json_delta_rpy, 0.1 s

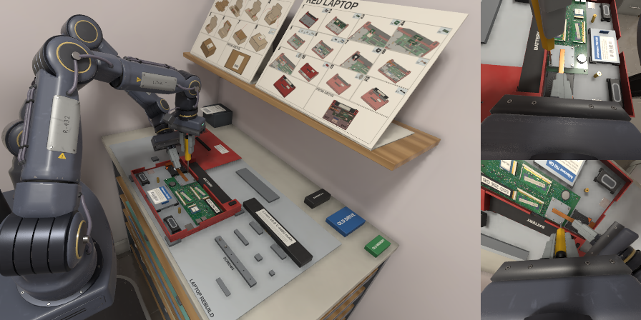R 471 71 138, 0 0 -100, -55 83 0, 16. L 449 113 49, 0 -71 -70, -100 -1 0, 0. Base. Camera 134 -632 620, 53 64 -55, 81 -58 10

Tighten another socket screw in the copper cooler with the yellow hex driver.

{"right": {"position": {"x": 0.0, "y": -0.1, "z": 3.5}, "rotation": {"roll": 0.0, "pitch": 0.0, "yaw": 0.4}, "grip": 0.00}}
